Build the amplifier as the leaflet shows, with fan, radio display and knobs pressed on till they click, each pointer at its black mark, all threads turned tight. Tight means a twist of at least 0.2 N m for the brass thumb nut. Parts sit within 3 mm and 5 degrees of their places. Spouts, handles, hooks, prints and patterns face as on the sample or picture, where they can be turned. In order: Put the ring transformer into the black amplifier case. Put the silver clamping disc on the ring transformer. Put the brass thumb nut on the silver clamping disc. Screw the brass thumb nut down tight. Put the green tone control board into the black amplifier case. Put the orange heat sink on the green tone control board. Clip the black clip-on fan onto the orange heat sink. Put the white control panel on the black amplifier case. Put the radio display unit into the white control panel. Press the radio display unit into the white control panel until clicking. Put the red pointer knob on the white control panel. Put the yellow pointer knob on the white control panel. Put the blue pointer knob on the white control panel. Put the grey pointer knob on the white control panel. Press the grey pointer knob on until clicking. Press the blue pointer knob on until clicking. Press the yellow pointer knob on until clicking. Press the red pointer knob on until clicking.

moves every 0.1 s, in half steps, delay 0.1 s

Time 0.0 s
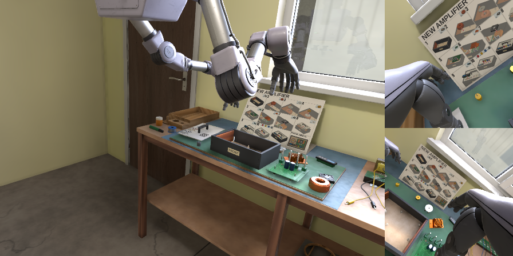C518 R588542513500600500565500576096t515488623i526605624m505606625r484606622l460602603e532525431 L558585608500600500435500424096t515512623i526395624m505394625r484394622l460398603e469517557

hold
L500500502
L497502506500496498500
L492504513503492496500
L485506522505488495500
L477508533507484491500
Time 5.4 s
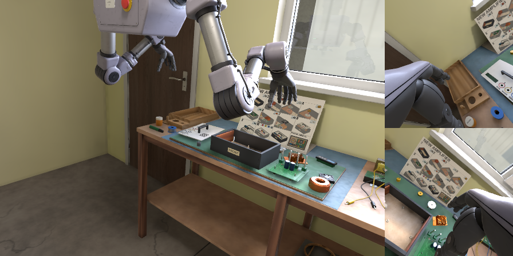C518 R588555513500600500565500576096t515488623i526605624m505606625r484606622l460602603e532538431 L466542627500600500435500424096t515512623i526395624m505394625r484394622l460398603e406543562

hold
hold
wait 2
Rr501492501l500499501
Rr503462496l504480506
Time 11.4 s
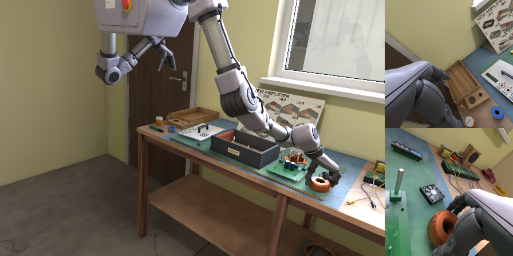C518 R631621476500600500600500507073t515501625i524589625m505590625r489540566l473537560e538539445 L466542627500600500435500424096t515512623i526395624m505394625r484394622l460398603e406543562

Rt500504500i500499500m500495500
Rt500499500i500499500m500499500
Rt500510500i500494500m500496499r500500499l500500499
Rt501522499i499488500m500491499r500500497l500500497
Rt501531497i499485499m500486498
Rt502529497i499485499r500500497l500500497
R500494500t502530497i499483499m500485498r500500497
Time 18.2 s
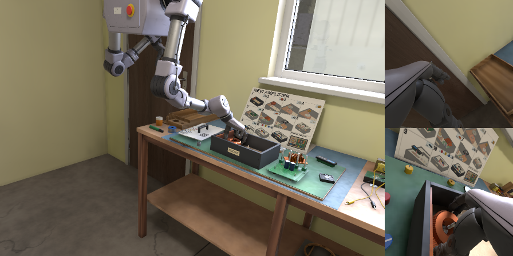C518 R559619562500600499596500528065t515505625i524585626m505586626r488543556l472540551e477544505 L454542692500600500435500424096t515512623i526395624m505394625r484394622l460398603e394543628

R500498500
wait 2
R500500500t502523498i499487499m500489498
Rt501508500i500496500m500496500
R502498500t500499500i500501500m500501500
R500496498
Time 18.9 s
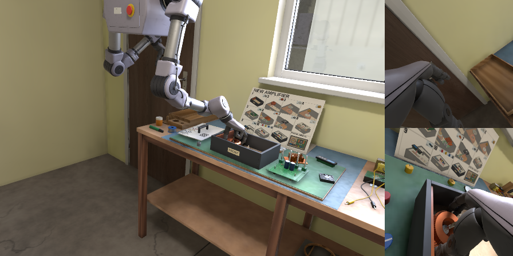C518 R559619562501600499596500528068t515503624i524586626m505587626r488543556l472540551e477544506 L454542692500600500435500424096t515512623i526395624m505394625r484394622l460398603e394543628

Ri500501500m500501500
R500494500t500501500i500501500m500501500
R500484500t500498500i500503500m500503500
R500468500t500494500i501507500m500507500r500499503l500499502
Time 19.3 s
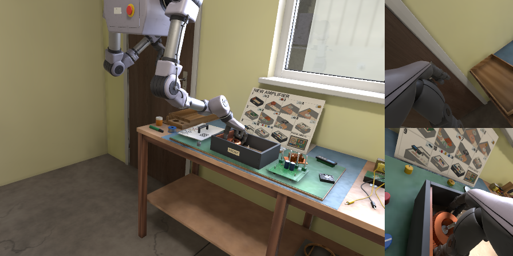C518 R559617562501600499596500528071t515502624i524588626m505589626r488543556l472540551e477544505 L454542692500600500435500424096t515512623i526395624m505394625r484394622l460398603e394543628

R504444499t500494500i501507500m500507500r500499505l501498505
R510426499500504500500t500498500r500499505l501498506
R532430502500510500500r500499506l500499505
R558448504500518500500r500499505l500500503
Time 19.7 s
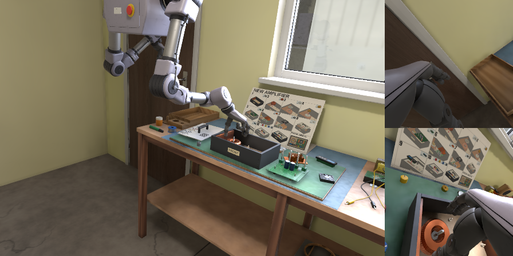C518 R562604562501600499597500525083t515497624i525595626m505595626r489541562l473538557e478543503 L454542692500600500435500424096t515512623i526395624m505394625r484394622l460398603e394543628

R590474506500526500500r500499504l500500502
R612492505500534500500
R623498504500538498500
R625498504500538498500
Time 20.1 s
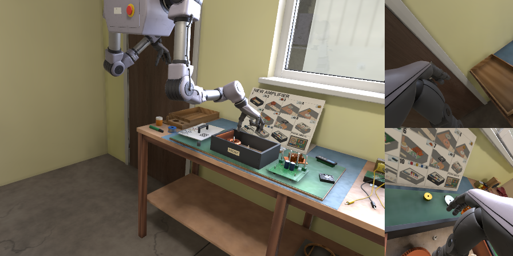C518 R583601563501600499600500503083t515498624i525595626m505595626r489540566l473538559e497546508 L454542692500600500435500424096t515512623i526395624m505394625r484394622l460398603e394543628

R623500504500538498500
R620500506500536498500
R618502505500536498500
R610508506500532500500
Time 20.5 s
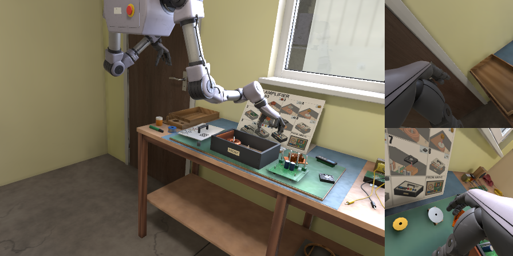C518 R608601564501600500597499477083t515498624i525595626m505595626r489540566l473538559e518544521 L454542692500600500435500424096t515512623i526395624m505394625r484394622l460398603e394543627

R580532504498524500500
R550552503498516498500
R518554500
R504542501500502498500
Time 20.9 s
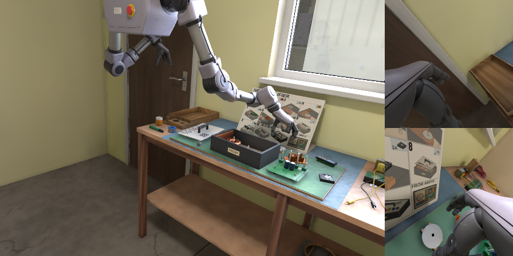C518 R621609564501600499594499465083t515498624i525595626m505596626r489540566l473538559e528540533 L454542692500600500435500424096t515512623i526395624m505394625r484394622l460398603e394543627

R500522502
R498510502
hold
hold
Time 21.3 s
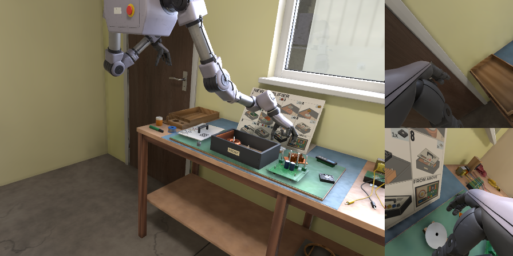C518 R621612564501600499593498464083t515498624i525595626m505596626r489540566l473538559e528540535 L454542692500600500435500424096t515512623i526395624m505394625r484394622l460398603e394543628

hold
R500500500
hold
R500500498
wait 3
R498510500t500504500i500497500m500497500
R498524500t500505500i500496500m500496500
R500540500t500505500i500496500m500496500
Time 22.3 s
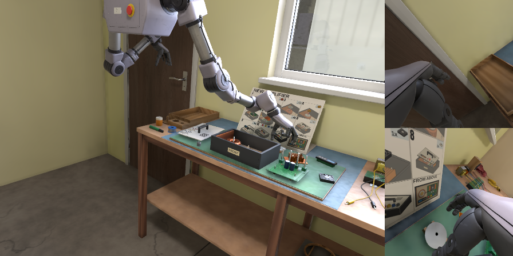C518 R620613564501600499593498465079t515500624i525593626m505594626r489540566l473538559e529540535 L455542692500600500435500424096t515512623i526395624m505394625r484394622l460398603e394543628

R502546498t500505500i500496500m500495500
R500540498i500499500m500499499
R498528500t500513500i500494500m500494499r500500498l500500499
R498514500t500501500i500498500m500498500r500500501l500500501
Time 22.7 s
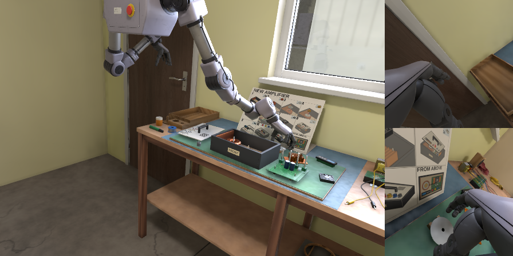C518 R621622564501600499593499465068t515506624i524589626m505590625r489540566l473538559e531538540 L454542692500600500435500424096t515512623i526395624m505394625r484394622l460398603e394543628

R500504500r500500501l500500501
hold
Ri500501500m500501500
Rt500502500i500499500m500498500
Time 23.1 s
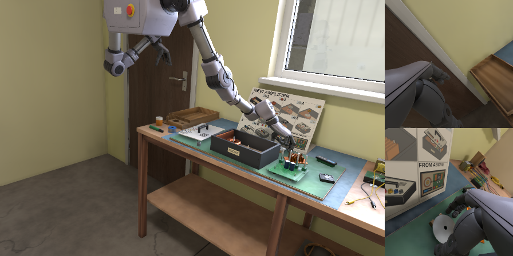C518 R620623564501600499593498465066t515507624i524587626m505588625r489540566l473538560e531538541 L454542692500600500435500424096t515512623i526395624m505394625r484394622l460398603e394543628

Rt500505500i500495500m500495500
R500500500t500509500i499492500m500491500
Rt500505500i500495500m500495500
Rt500504500i500495500m500495500
Rt500499500i500496500m500496500
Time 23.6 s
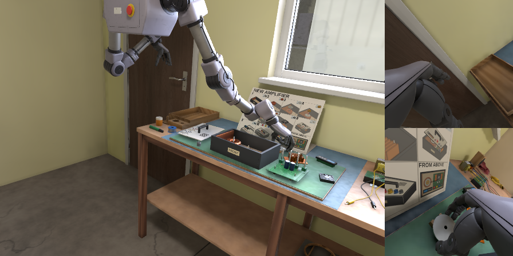C518 R620623564501600499593498465051t515513624i523579626m505579625r489540566l473538560e531538541 L454542692500600500435500424096t515512623i526395624m505394625r484394622l460398603e394543628

Rt500503500i500499500m500498500r500500499l500500499
Rt500504500r500500497l500500497
Rt500507499i500498499m500499499
Rt500505499m500498499r500500497l500500497
Rm500497500
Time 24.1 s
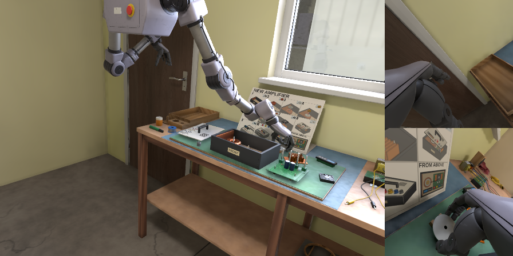C518 R620623564501600499593498465050t515514624i523579625m505579625r489540563l473538557e531538541 L454542692500600500435500424096t515512623i526395624m505394625r484394622l460398603e394543628

Ri500498500m500497500r500501498l500501498
hold
hold
hold
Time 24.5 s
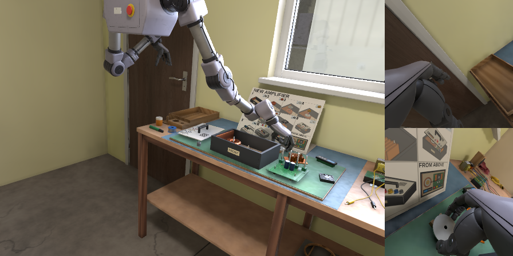C518 R620623564501600499593498465050t515514624i523578625m505579626r488541561l473539555e531538541 L454542692500600500435500424096t515512623i526395624m505394625r484394622l460398603e394543628

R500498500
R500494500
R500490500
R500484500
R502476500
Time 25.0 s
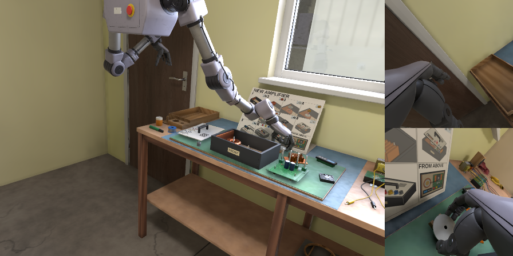C518 R620622564502600499593498465050t515514624i523578625m505579626r488541561l473539555e530538539 L454542692500600500435500424096t515512623i526395624m505394625r484394622l460398603e394543628

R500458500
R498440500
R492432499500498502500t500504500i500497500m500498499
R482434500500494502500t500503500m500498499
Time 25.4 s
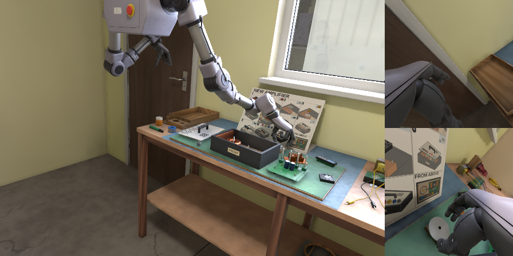C518 R620612564502600500593498465044t515518624i523577625m505576625r488541561l473539555e527540533 L454542692500600500435500424096t515512623i526395624m505394625r484394622l460398603e394543628

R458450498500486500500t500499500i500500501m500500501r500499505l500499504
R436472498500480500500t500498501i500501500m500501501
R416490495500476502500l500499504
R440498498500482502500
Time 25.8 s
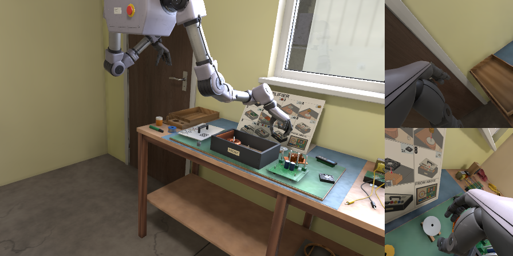C518 R610603563502600499597498475044t515517624i523576625m505576625r489540566l473538558e517544521 L454542692500600500435500424096t515512623i526395624m505394625r484394622l460398603e394543628

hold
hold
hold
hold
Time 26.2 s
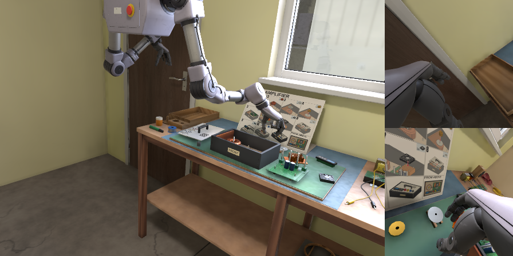C518 R605602563501600500598499481044t515517625i523576625m505576625r489540566l473537560e515545519 L455542692500600500435500424096t515512623i526395624m505394625r484394622l460398603e394543628

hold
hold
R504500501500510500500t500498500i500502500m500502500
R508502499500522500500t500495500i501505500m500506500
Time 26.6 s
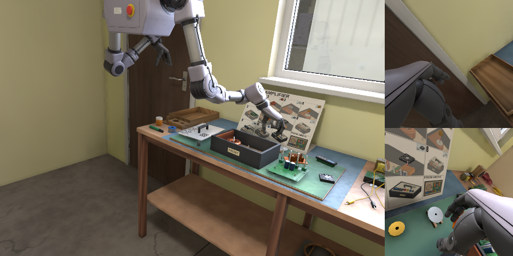C518 R605603563501600499598499480045t515517625i523577625m505576625r489540566l473537560e515545520 L454542692500600500435500424096t515512623i526395624m505394625r484394622l460398603e394543628

R518506500500540500500t500492500i501508500m500509500
R524512499500554500500t500491500i501509501m500509500
R526526501500558498500i501506500
R520538501498550498500
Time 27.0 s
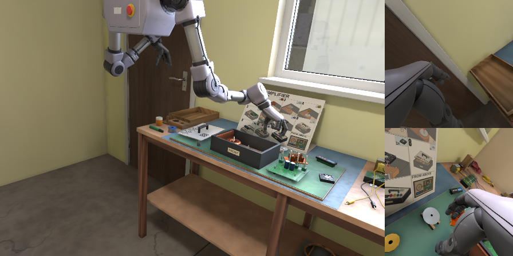C518 R609604563501600500587499451063t515508625i524586626m505586626r489540566l473537560e521543531 L454542692500600500435500424096t515512623i526395624m505394625r484394622l460398603e394543627

R512538500498532500500
R506530501500514500500
R500518500
hold
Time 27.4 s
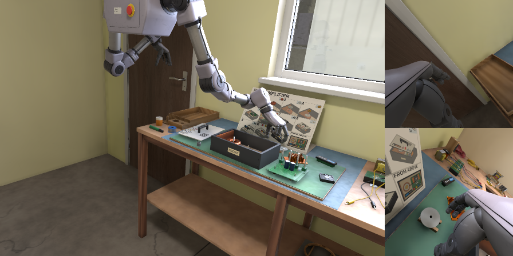C518 R611612563501600499576499435066t515506625i524588625m505588626r489540566l473537560e524541538 L455542692500600500435500424096t515512623i526395624m505394625r484394622l460398603e394543628

hold
hold
B501499500
B506494500
B515485501
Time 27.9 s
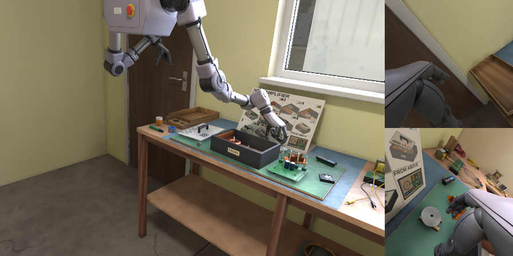C518 R611612563501600499576499435066t515506625i524588625m505588626r489540566l473537560e525541538 L455542692500600500435500424096t515512623i526395624m505394625r484394622l460398603e395543628

B522478501
B521479501
B512488500
hold
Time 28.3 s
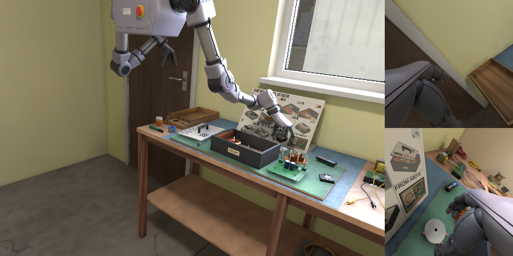C518 R623611564501600499576498435067t515506625i524588625m505588626r489540566l473537560e536541539 L466542693500600500435500424096t515512623i526395624m505394625r484394622l460398603e406543628

hold
hold
hold
hold
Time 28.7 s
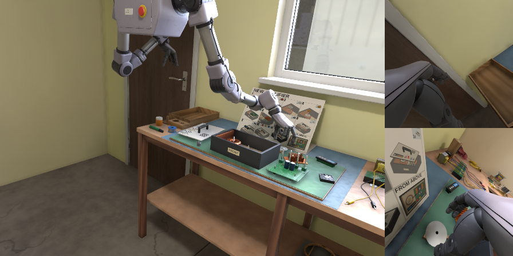C518 R622612564501600499576499435067t515506625i524588625m505588626r489540566l473537560e536541539 L466542693500600500435500424096t515512623i526395624m505394625r484394622l460398603e405543628

hold
R500510500
R500524500
R500540500
